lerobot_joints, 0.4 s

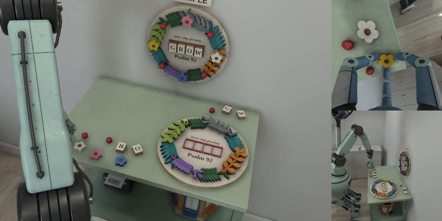R joints -37 26 121 -14 26 -79, 305 256 14, 1 0 -100, -63 78 0, 47, tips 0 -31 147, 28 16 146, -27 16 146. Torso joints 231. Base. Camera -280 -272 812, 72 19 -67, 29 -96 4
{"j1.pos": -37.3, "j2.pos": 26.5, "j3.pos": 120.6, "j4.pos": -14.0, "j5.pos": 25.6, "j6.pos": -79.3, "grip.pos": 33, "thumb_x.pos": 0.0, "thumb_y.pos": -31.0, "thumb_z.pos": 146.5, "index_x.pos": 28.3, "index_y.pos": 16.4, "index_z.pos": 146.0, "middle_x.pos": -27.2, "middle_y.pos": 15.8, "middle_z.pos": 146.2, "t1.pos": 231.0, "forward.pos": 0.0, "left.pos": 0.0, "turn_left.pos": 0.0}

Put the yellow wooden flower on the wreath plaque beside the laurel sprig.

{"j1.pos": -37.3, "j2.pos": 26.6, "j3.pos": 120.6, "j4.pos": -14.1, "j5.pos": 25.5, "j6.pos": -79.4, "grip.pos": 18, "thumb_x.pos": 0.0, "thumb_y.pos": -19.8, "thumb_z.pos": 143.1, "index_x.pos": 15.5, "index_y.pos": 8.9, "index_z.pos": 142.1, "middle_x.pos": -14.2, "middle_y.pos": 8.3, "middle_z.pos": 141.9, "t1.pos": 231.0, "forward.pos": -0.2, "left.pos": 0.0, "turn_left.pos": 0.0}
